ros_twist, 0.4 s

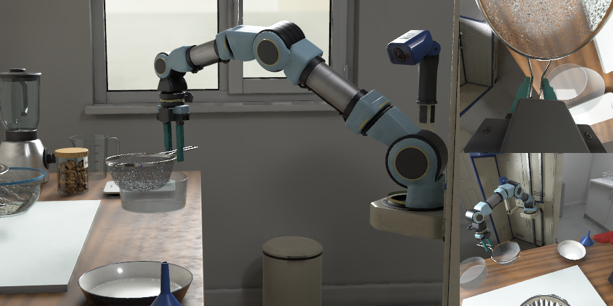R 236 -796 919, -1 2 -100, 14 -99 -3, 25. Camera 1670 632 1267, -75 -64 -17, -65 76 -1

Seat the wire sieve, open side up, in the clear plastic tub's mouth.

twist: {linear: {x: -0.075, y: -0.016, z: 0.012}, angular: {x: -0.02, y: 0.01, z: -0.69}}
gripper: {position: 0.000}
